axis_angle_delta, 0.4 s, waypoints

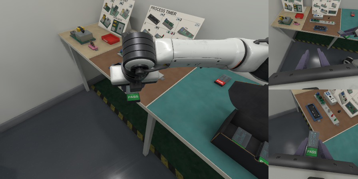R 497 -51 155, 50 0 -87, -1 -100 0, 47. L 512 321 365, 47 -32 -82, -56 -83 0, 38. Base. Head -8 46. Camera 148 -12 507, 69 -10 -72, -14 -99 0

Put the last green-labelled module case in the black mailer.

right position: 0.2 0.2 0.0; rotation: -0.65 0.74 -0.18 0.2; gripper: 3.4
left position: 0.0 0.2 -0.1; rotation: -0.94 0.25 -0.22 0.1
base: 0.0 0.0 -2.3
